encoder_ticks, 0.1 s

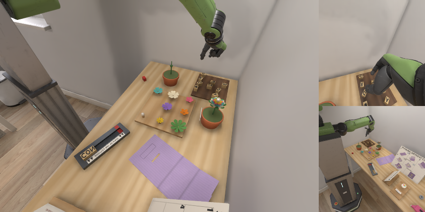R joints -50 100 70 20 135, 439 -598 197, 13 34 -93, 88 -46 -5, 20, tips 15 22 124, 15 71 126, 7 44 74, -10 40 66. Torso joints 803. Base. Camera -226 -788 565, 55 39 -74, 57 -82 -1
1475,3186,2841,2276,3587,20,15,22,124,15,71,126,7,44,74,-10,40,66,803,0,0,2048

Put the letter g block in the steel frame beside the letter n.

1476,3186,2835,2286,3587,20,15,22,124,15,71,125,6,44,75,-10,40,66,775,0,0,2048
